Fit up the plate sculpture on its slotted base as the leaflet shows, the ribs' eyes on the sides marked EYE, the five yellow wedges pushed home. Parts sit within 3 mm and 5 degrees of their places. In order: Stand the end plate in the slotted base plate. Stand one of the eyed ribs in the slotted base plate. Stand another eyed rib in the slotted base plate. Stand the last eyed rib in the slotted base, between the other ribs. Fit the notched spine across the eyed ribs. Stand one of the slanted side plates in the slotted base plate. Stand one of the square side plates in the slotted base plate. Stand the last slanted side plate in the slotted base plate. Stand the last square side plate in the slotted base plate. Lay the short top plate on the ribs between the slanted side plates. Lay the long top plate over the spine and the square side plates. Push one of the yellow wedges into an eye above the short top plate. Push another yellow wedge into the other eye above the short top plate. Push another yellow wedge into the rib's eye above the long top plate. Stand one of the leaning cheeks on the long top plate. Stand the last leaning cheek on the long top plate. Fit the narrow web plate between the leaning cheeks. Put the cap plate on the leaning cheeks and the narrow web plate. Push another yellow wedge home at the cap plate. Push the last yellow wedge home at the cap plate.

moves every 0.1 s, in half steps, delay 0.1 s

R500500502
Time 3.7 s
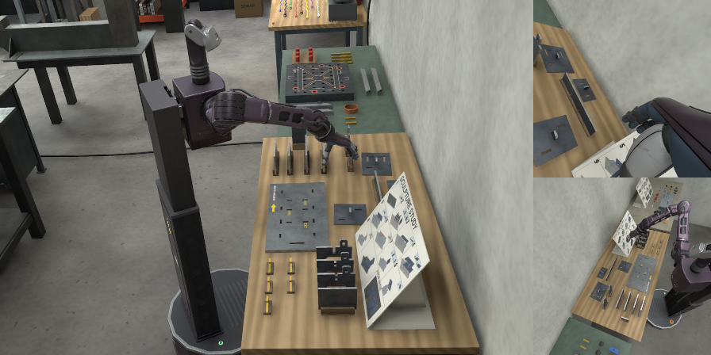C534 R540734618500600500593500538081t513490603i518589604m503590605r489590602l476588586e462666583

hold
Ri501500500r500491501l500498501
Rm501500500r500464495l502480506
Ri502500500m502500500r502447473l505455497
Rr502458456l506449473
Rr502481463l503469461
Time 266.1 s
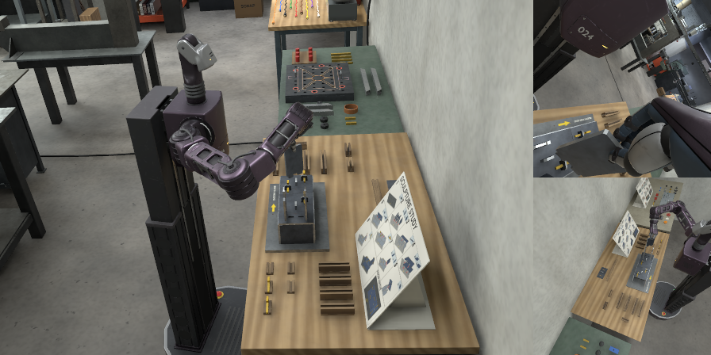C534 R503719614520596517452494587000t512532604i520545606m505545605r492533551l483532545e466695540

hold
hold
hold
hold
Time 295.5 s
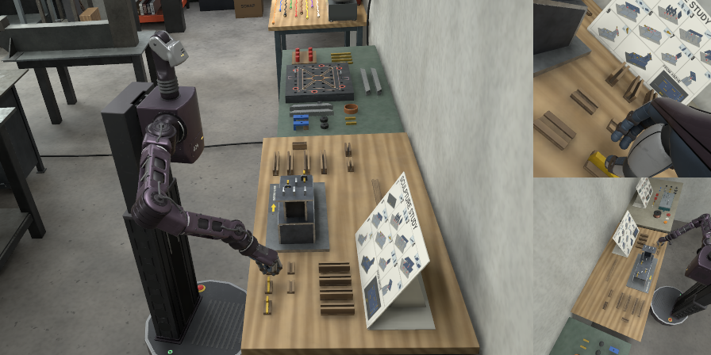C534 R479801559500600500600500495015t513525604i520553606m505553605r492534555l482533550e406716540

hold
hold
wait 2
R503498501
R504498501
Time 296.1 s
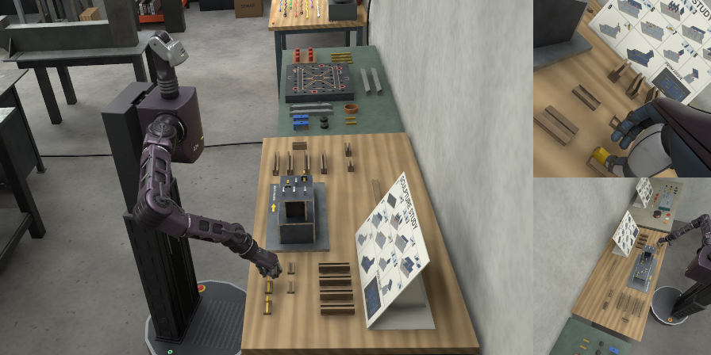C534 R479801559500600500600500495015t513525604i520553606m505553605r492534555l482533550e406716540

hold
hold
hold
R497512503501502502500t500499500i500501500m500501500
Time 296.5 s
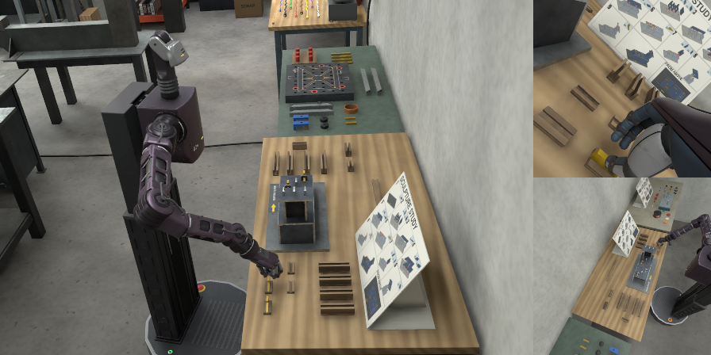C534 R479801559500600500600500495015t513525604i520553606m505553605r492534555l482533550e407716540

R495524504
R496530506
R498526505
R499516503
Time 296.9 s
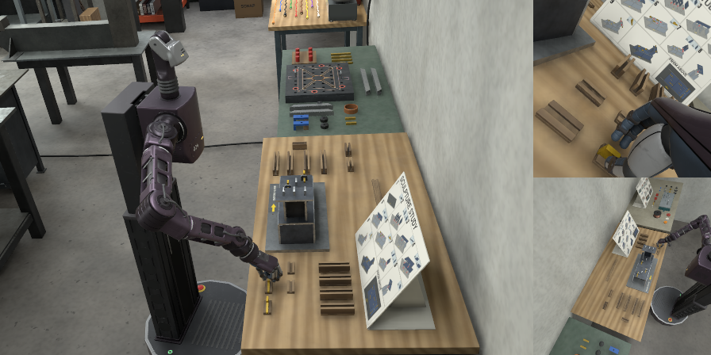C534 R478806559499600500600501494017t513525604i520554606m505554605r492534555l482533550e408719540

hold
hold
R499500503
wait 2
R501500502t500504500i500494500m500495500
hold
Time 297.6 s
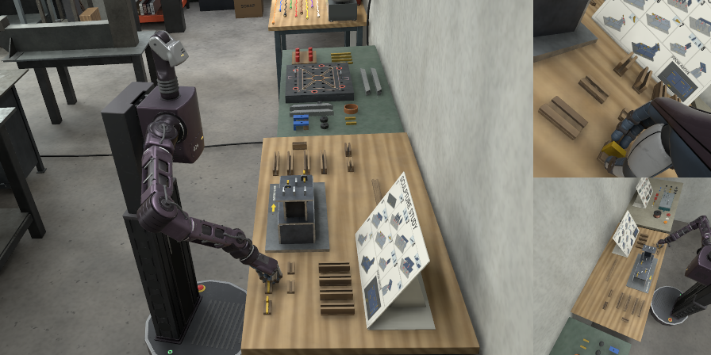C534 R478807559499600500600501494015t513525604i520553606m505553605r492534555l482533550e409720540

Ri500494500m500495500
R501500502t500504501i500494500m500495500
Ri500494500m500495500
Rt500505500i500494499m500495500
